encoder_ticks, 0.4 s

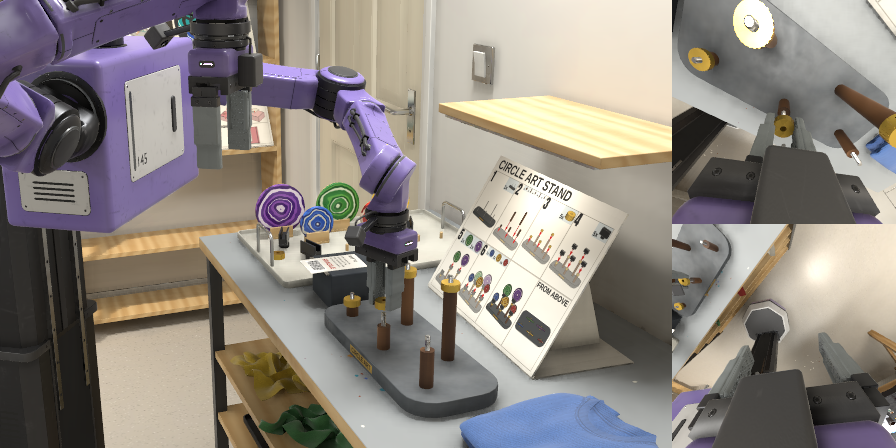R joints 154 70 61 128 78 130 -170, 336 -255 430, 0 0 -100, 0 -100 0, 94. L joints 82 30 81 97 -71 -93 153, 478 75 115, 0 0 -100, 83 -56 0, 27. Torso joints 815. Base. Camera 707 -1243 665, -22 93 -30, 97 23 0
3795,2846,2746,3501,2940,3525,109,94,2978,2392,2969,3154,1242,987,3783,27,815,0,0,2048

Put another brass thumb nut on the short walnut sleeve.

3795,2846,2746,3501,2940,3524,110,94,2960,2392,2961,3146,1214,1014,3781,19,815,0,0,2048
